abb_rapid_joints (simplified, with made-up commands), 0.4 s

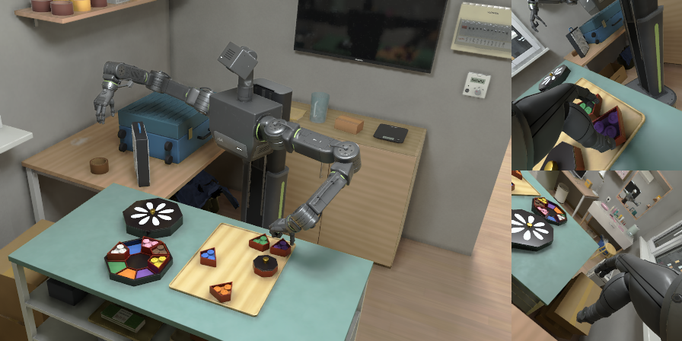R joints 123 87 -98 106 102 -77 -5, 452 -400 302, 1 0 -100, 91 42 0, 70, tips 13 -2 105, 20 80 105, 5 81 106, -8 34 55, -18 33 50. L joints 65 100 -88 99 132 -80 -97, 276 444 69, -19 -7 -98, -7 100 -6, 65, tips 13 -1 104, 20 -78 106, 5 -78 105, -9 -34 56, -18 -33 50. Torso joints 697. Base. Camera 1449 1347 1143, -65 -59 -48, -69 72 6
T_ROB_R: MoveAbsJ [123.0,87.4,-97.7,105.6,101.7,-76.6,-4.9], v10, fine, tool0;
T_ROB_R: g_MoveTo 70.0;
T_ROB_R: Set_thumb [12.6,-2.1,104.5];
T_ROB_R: Set_index [20.0,80.2,105.4];
T_ROB_R: Set_middle [5.5,80.7,105.6];
T_ROB_R: Set_ring [-8.0,33.8,55.5];
T_ROB_R: Set_little [-18.2,33.1,49.9];
T_ROB_L: MoveAbsJ [65.1,100.3,-88.3,98.9,132.4,-79.7,-96.6], v10, fine, tool0;
T_ROB_L: g_MoveTo 64.6;
T_ROB_L: Set_thumb [12.7,-0.9,104.4];
T_ROB_L: Set_index [19.8,-77.8,105.5];
T_ROB_L: Set_middle [5.3,-78.4,105.3];
T_ROB_L: Set_ring [-8.5,-33.6,55.7];
T_ROB_L: Set_little [-18.2,-32.8,50.3];
Set_torso [697.1];
Set_base [0.0,0.0,0.0];

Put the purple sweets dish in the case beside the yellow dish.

T_ROB_R: g_MoveTo 69.8;
T_ROB_R: Set_thumb [12.3,-1.9,104.6];
T_ROB_R: Set_index [19.9,80.4,105.4];
T_ROB_R: Set_middle [5.4,80.9,105.6];
T_ROB_R: Set_ring [-8.1,33.7,55.2];
T_ROB_R: Set_little [-18.1,33.1,50.0];
T_ROB_L: MoveAbsJ [64.5,99.3,-89.4,97.6,132.5,-78.7,-97.9], v20, fine, tool0;
T_ROB_L: g_MoveTo 65.0;
T_ROB_L: Set_thumb [12.9,-0.6,104.4];
T_ROB_L: Set_index [19.8,-77.8,105.4];
T_ROB_L: Set_middle [5.3,-78.7,105.2];
T_ROB_L: Set_ring [-8.6,-34.0,55.6];
T_ROB_L: Set_little [-17.8,-32.1,50.2];
Set_base [0.0,0.1,0.0];
